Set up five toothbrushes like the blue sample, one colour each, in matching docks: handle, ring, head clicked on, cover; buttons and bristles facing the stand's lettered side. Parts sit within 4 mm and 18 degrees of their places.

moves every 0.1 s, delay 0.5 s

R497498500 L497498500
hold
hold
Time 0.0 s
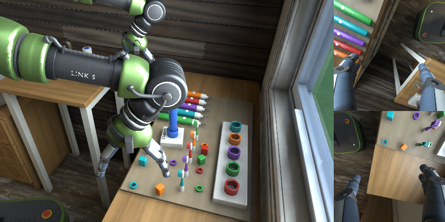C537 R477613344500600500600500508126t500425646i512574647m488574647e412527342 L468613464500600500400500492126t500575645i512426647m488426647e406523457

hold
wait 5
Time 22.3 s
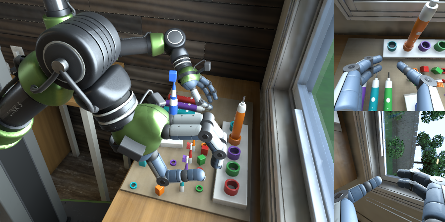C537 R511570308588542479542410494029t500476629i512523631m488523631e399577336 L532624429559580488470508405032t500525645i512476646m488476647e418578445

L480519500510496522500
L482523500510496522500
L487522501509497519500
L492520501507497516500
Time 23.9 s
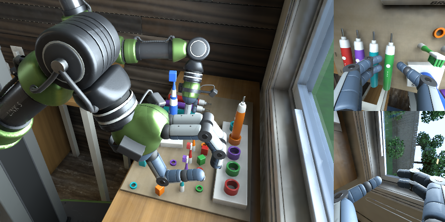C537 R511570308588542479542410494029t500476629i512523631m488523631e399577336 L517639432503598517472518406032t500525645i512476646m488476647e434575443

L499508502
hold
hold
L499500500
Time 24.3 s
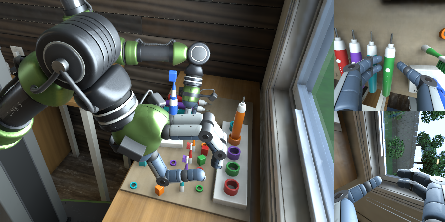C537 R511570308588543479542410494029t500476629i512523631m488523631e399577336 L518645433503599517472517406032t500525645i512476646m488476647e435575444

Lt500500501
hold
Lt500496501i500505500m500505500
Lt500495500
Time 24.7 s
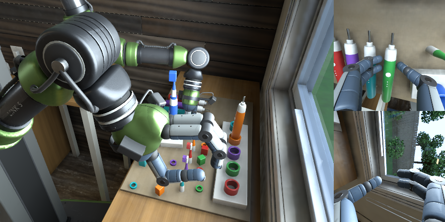C537 R511570308588542479542410494029t500476629i512523631m488523631e399577336 L518648433503599517472517406031t500525645i512476646m488476647e436575444

Lt500495500m500505500
Lt500494500i500505500m500505500
Lt500494500i500505500m500505500
Lt500499500i500505500m500501500
Lt500492497i500505498m500506498
Lt500484493i500511496m500512495
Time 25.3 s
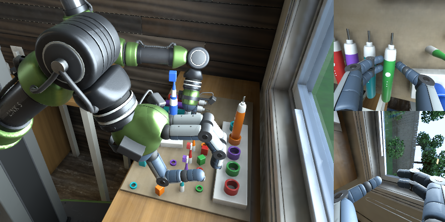C537 R511570308588543479542410494029t500476629i512523631m488523631e399577336 L518647433503599516472517406024t500521646i512480646m488480647e436575444

Lt500477489i500516493m500517493
hold
L499495500t500479491m500517494
L499487500m500517493
L500477500499500498500i500516493
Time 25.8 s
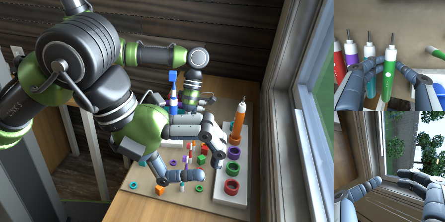C537 R511570308588542479542410494029t500476629i512523631m488523631e399577336 L518647433503599516472517406021t500520646i512482647m488482647e436575444

L501469499498500496500
L505459496497500491500
L511449492496501486500
L517443485494501481500
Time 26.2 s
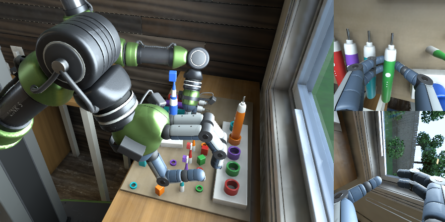C537 R511570308588543479542410494029t500476629i512523631m488523631e399577336 L518647433503599517472517406018t500518645i512483646m488482647e435575444

L522442478493501478500
L524446472493500477500
L524451467493500476500
L522456463492500476500
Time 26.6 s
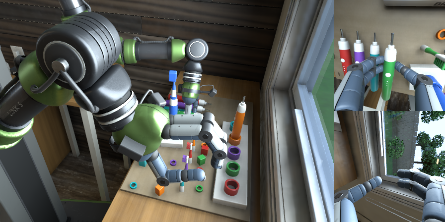C537 R511570308588542479542410494029t500476629i512523631m488523631e399577336 L519637433509599514473516405018t500518645i512483646m488482647e431576444

L519460460492501475500
L516463458492501475500
L513466457492501475500
L509470455492500476500
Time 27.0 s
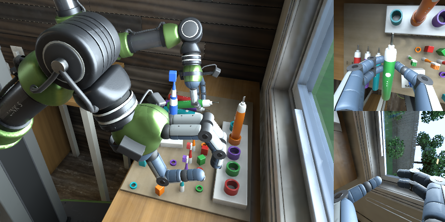C537 R511570308588542479542410494029t500476629i512523631m488523631e399577336 L526619426532594507476516404018t500518645i512483646m488482647e427577443

L507472454492500475500
L503476453492500475500
L501478452492501475500
L499482452492501475500
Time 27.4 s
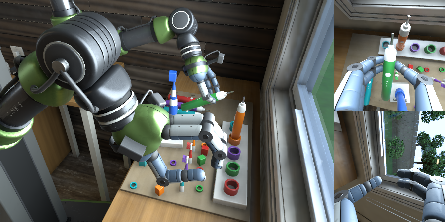C537 R511570308588543479542410494029t500476629i512523631m488523631e399577336 L534606412557582500479514403018t500518645i512483646m488482647e422577443

L497485453492501475500
L496490454492501475500
L495493456492501475500
L495498461492501477500
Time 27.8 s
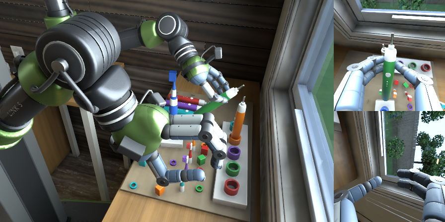C537 R511570308588543479542410494029t500476629i512523631m488523631e399577336 L537597397577564493483511402018t500518645i512483646m488482646e416578444

L496502469493501480500
L497506477494501484500
L499507485496500487500
L500509491497500490500
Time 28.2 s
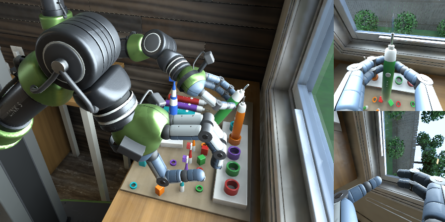C537 R511570308588543479542410494029t500476629i512523631m488523631e399577336 L537592382591540488484507401018t500518645i512483646m488482646e412578445

L502509495498500491500
L504512498498500492500
L506515500498500493500
L508521503498500493500
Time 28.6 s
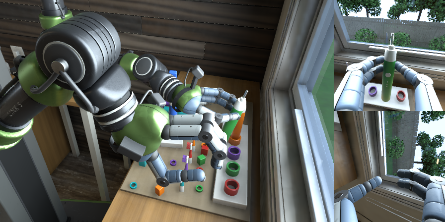C537 R511570308588543479542410494029t500476629i512523631m488523631e399577336 L536592371597518485484503401018t500518645i512483646m488483646e413578445

L510526506498500494500
L511530509498500494500
L510531509
L507526508
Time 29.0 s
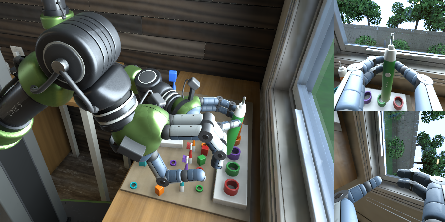C537 R511570308588543479542410494029t500476629i512523631m488523631e399577336 L537597369599507485484501401018t500518645i512483646m488483646e415578444

hold
L500506502
hold
hold
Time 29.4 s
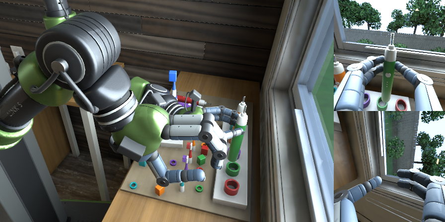C537 R511570308588543479542410494029t500476629i512523631m488523631e399577336 L540605371599502484484501401018t500518645i512483646m488483646e419577441

hold
L499500500500498500500
L500502500500497501500
L499505500500497501500
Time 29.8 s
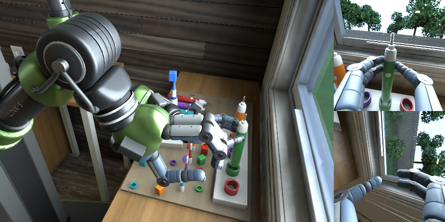C537 R511570308588543479542410494029t500476629i512523631m488523631e399577336 L542610372599500484484500401018t500518645i512483646m488483646e421577440

L499508500
L499511500
L499513500
L499515501
L499514501
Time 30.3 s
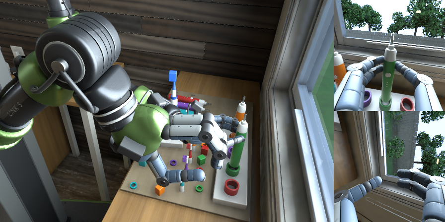C537 R511570308588543479542410494029t500476629i512523631m488523631e399577336 L542610372599501486486500401018t500518645i512483646m488483646e421577440

L499510501
L499506500
L499503500t500480492i500516494m500518493
hold
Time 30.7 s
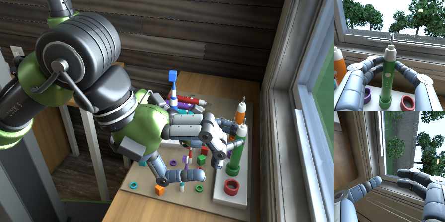C537 R511570308588543479542410494029t500476629i512523631m488523631e399577336 L542615372599501487487500401018t500518645i512483646m488483646e423577439

hold
hold
Lt500490497i500508498m500509497
Lt500499500i500501500m500501500
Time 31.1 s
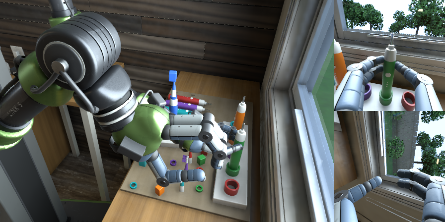C537 R511570308588543479542410494029t500476629i512523631m488523631e399577336 L542618372599501487487500401018t500518645i512483646m488483646e424577438

Lt500501500i500499500m500499500
Lt500502500i500497500m500497500
Lt500503500i500496500m500496500
Lt500503500i500496500m500496500
hold
Lt500502500m500498500
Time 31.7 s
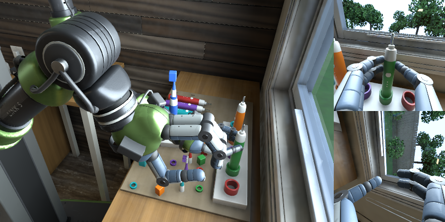C537 R511570308588543479542410494029t500476629i512523631m488523631e399577336 L542618372599501487487500401021t500520646i512482646m488482647e425577438

Li500499500
Lt500501500i500499500
L494497502t500501500
L485494503
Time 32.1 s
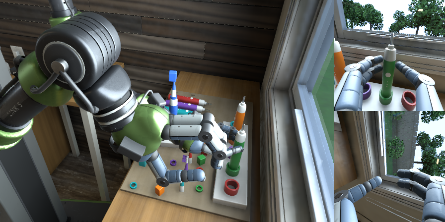C537 R511570308588543479542410494029t500476629i512523631m488523631e399577336 L542618372599501487487500401030t500524646i512477646m488477647e425577438

L479492503
L480492503500500502500
L483492502501500504500
L486492502502500506500
L488492503503500507500
L490492504503500507500
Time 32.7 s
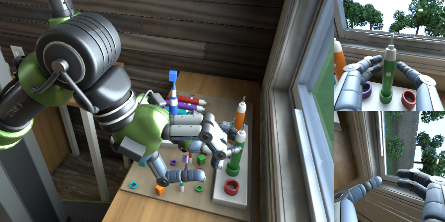C537 R511570308588543479542410494029t500476629i512523631m488523631e399577336 L540617372599501487487500401031t500525646i512476647m488476647e421577440

L491491504502500507500
L492490505502500507500
L493489505502500507500
L494489505502500507500
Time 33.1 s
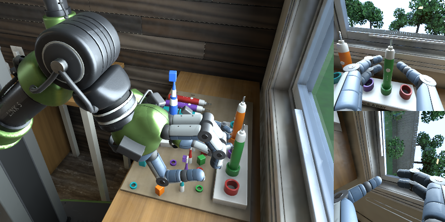C537 R511570308588542479542410494029t500476629i512523631m488523631e399577336 L534615373599506487487501401031t500525646i512476647m488476647e416578443

L495489506502500507500
L496490506502499507500
L496489507502499507500
L496488508502499508500
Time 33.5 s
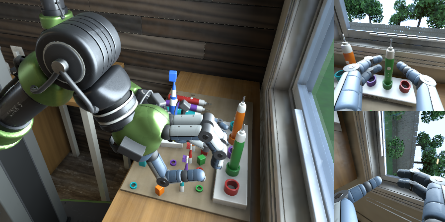C537 R511570308588542479542410494029t500476629i512523631m488523631e399577336 L532612374598514487487503401031t500525646i512476647m488476647e412578446

L497484511503500510500
L498481516504500514500
L500477523506500518500
L502476530507499521500
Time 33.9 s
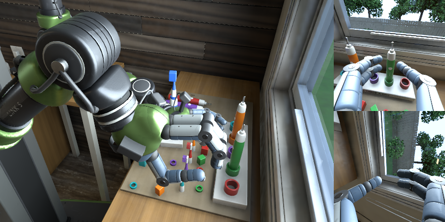C537 R511570308588542479542410494029t500476629i512523631m488523631e399577336 L530609376597522488486504401031t500525646i512476647m488476647e409577448

L504477537507499522500
L505481542507498523500
L505488546508499524500
L505495548508499525500
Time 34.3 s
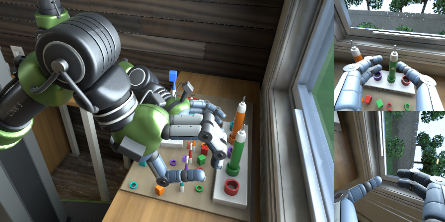C537 R511570308588542479542410494029t500476629i512523631m488523631e399577336 L530604379593534488485505401031t500525646i512476647m488476647e407577449

L502504550508500525500
L500513551508499525500
L497521552508500525500
L494528552508499525500
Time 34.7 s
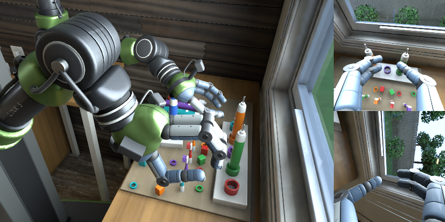C537 R511570308588542479542410494029t500476629i512523631m488523631e399577336 L531598390582556492484509402031t500525646i512476647m488476647e410578446

L491534551508500525500
L489539549508499525500
L487543547508500525500
L485547546508499525500
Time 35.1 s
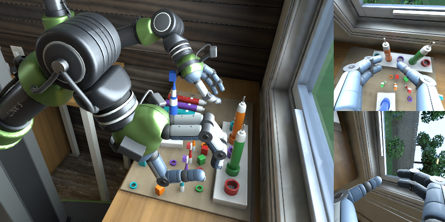C537 R511570308588543479542410494029t500476629i512523631m488523631e399577336 L532600406564577498482513403031t500525646i512476647m488476647e419578443

L483550544508500525500
L483553541507500524500
L484550535506500520500
L488543526505500515500
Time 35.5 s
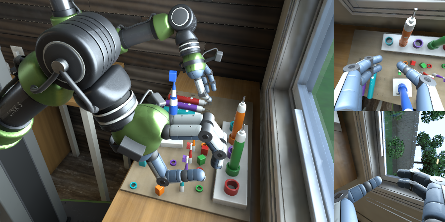C537 R511570308588543479542410494029t500476629i512523631m488523631e399577336 L529612423541591506478516404031t500525646i512476647m488476647e427577444

L492531517503500509500
L495518508502500505500
hold
L499501501
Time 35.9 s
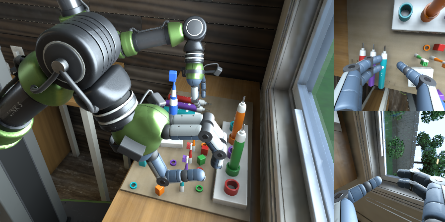C537 R511570308588543479542410494029t500476629i512523631m488523631e399577336 L523629437515598513473517405031t500525646i512476647m488476647e434575445

hold
hold
L500505501
L500511502500499499500
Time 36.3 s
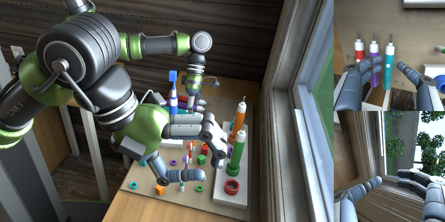C537 R511570308588543479542410494029t500476629i512523631m488523631e399577336 L521639443504598517471517406031t500525646i512476647m488476647e437575446

L500517503
L499519504
L499518504
L499514503
L500509502
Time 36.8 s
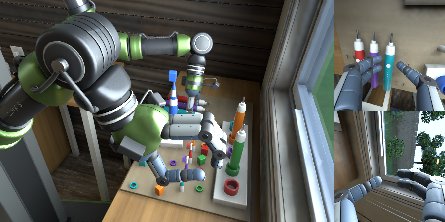C537 R511570308588543479542410494029t500476629i512523631m488523631e399577336 L521640443504598517472517406031t500525646i512476647m488476647e438575446

hold
hold
hold
Lt500495500i500504500m500505500
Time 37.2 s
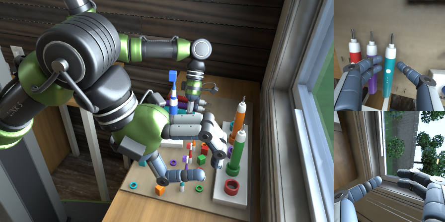C537 R511570308588543479542410494029t500476629i512523631m488523631e399577336 L521646444504598517472518406031t500525646i512476647m488476647e438575446

L499500500i500505500
Lt500495500m500506500
Lt500495500i500505500m500506500
Lt500499500i500505500m500501500
Li500502500
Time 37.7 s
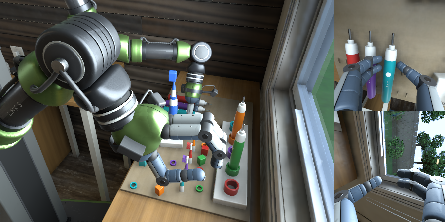C537 R511570308588542479542410494029t500476629i512523631m488523631e399577336 L521647445504598517472518406031t500525646i512476647m488476647e439574446

Lt500491497i500505498m500507497
Lt500483493i500511496m500514495
L499498500t500477490i500516494m500518493
L499491500
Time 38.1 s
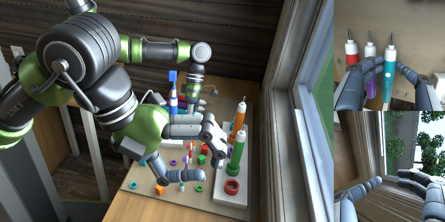C537 R511570308588542479542410494029t500476629i512523631m488523631e399577336 L521647445504598517472518406022t500521646i512482647m488481647e439574446

L499483500t500480491i500516493m500518493
L499481500499500499500
L499482499498500497500
L501483498497500492500
L503482496496501486500
L506480493494501481500
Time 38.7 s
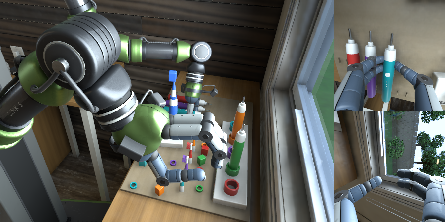C537 R511570308588543479542410494029t500476629i512523631m488523631e399577336 L521646445504598517472518406018t500518645i512483646m488482647e438575446

L510477491493501478500
L513475488493500477500
L516474487493500476500
L517475485492500475500
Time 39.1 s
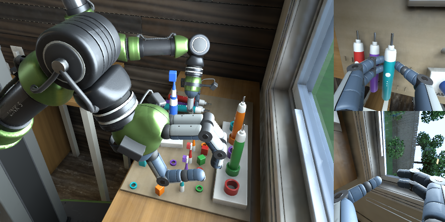C537 R511570308588543479542410494029t500476629i512523631m488523631e399577336 L522640444511598514473517405018t500518645i512483646m488483647e434576446

L518475485492501475500
L518475485492501475500
L518475486492501475500
L518475486492501475500
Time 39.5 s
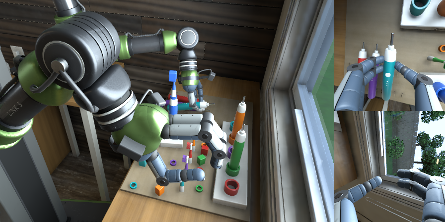C537 R511570308588542479542410494029t500476629i512523631m488523631e399577336 L526633440535593507477516404018t500518645i512483646m488483647e425577445

L518477486492501475500
L519477487492500475500
L519479486492500475500
L520480486492500475500
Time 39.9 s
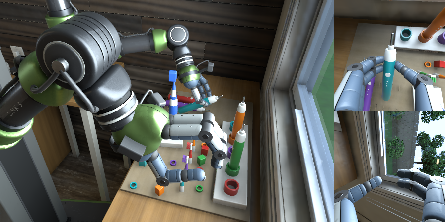C537 R511570308588543479542410494029t500476629i512523631m488523631e399577336 L533624435559580499480513403018t500518645i512483646m488483647e417578445

L520481485492501475500
L520483486492501475500
L520485486492501475500
L520488486493500476500
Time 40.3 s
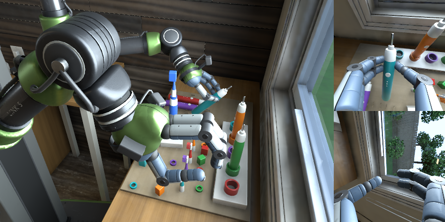C537 R511570308588542479542410494029t500476629i512523631m488523631e399577336 L540617431579561492483510402018t500518645i512483646m488483647e413578444

L519491485493500476500
L517496487493500478500
L513500490494500480500
L509503493495500484500
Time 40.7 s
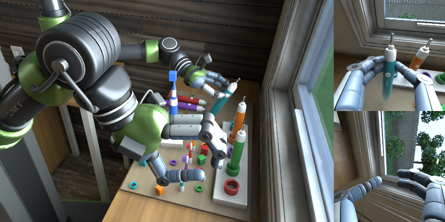C537 R511570308588543479542410494029t500476629i512523631m488523631e399577336 L547611426592536487484505401018t500518645i512483646m488483647e413578444

L505505496497500488500
hold
hold
L499500500
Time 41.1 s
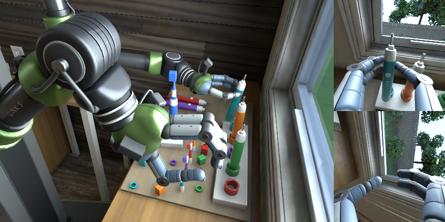C537 R511570308588543479542410494029t500476629i512523631m488523631e399577336 L553609421598511485484501401018t500518645i512483646m488483646e418578444

hold
hold
hold
hold
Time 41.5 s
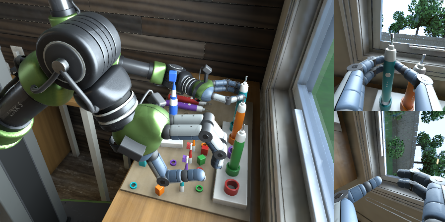C537 R511570308588543479542410494029t500476629i512523631m488523631e399577336 L555610420599501485485500401018t500518645i512483646m488483646e422577445

L499500500500499500500
L499503500
L498507499
L498512499
L499514500
L499515500
L499513500
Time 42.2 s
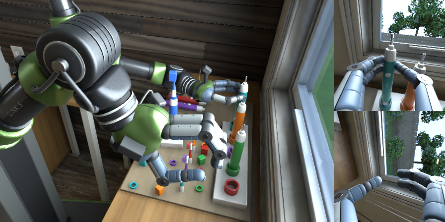C537 R511570308588543479542410494029t500476629i512523631m488523631e399577336 L555610420599500485485500401018t500518645i512483646m488483646e422577444

L499510500
L499506500
L499503500
L499501500
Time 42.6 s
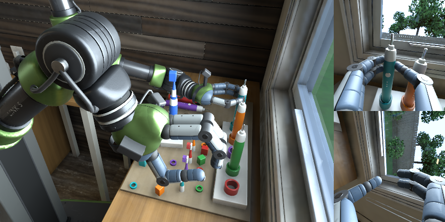C537 R511570308588542479542410494029t500476629i512523631m488523631e399577336 L555614420599500485485501401018t500518645i512483646m488483646e424577444

hold
hold
Lt500485494i500512496m500514495
Lt500495499i500504499m500505499
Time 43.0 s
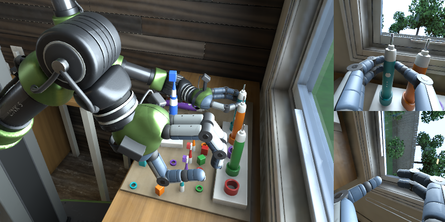C537 R511570308588543479542410494029t500476629i512523631m488523631e399577336 L555617420599500485485500401018t500518645i512483646m488483646e426577445

Lt500501500i500499500m500499500
Lt500502500i500498500m500498500
Lt500503500i500497500m500497500
Lt500503500i500496500m500496500
Lt500503500
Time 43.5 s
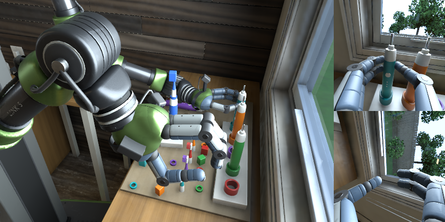C537 R511570308588543479542410494029t500476629i512523631m488523631e399577336 L555618420599501485485500401019t500519645i512482646m488482647e426577444

Lm500497500
Lt500502500i500498500
hold
L497499501
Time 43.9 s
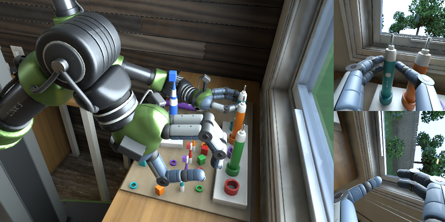C537 R511570308588542479542410494029t500476629i512523631m488523631e399577336 L555618420599500485485500401026t500522645i512479646m488479647e426577444

L490496502
L482493503
L480493503500500502500
L484494503501500504500
L488498505502501508500
L490502509502501512500
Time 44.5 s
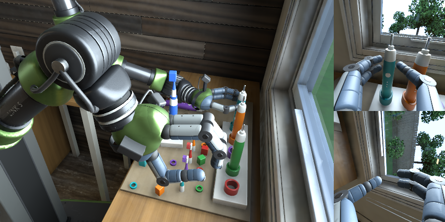C537 R511570308588543479542410494029t500476629i512523631m488523631e399577336 L554617420599500485485500401031t500524645i512476646m488476647e425577445

L489508515503502517500
L488511520504502521500
L487514525504502524500
L486516528504502525500
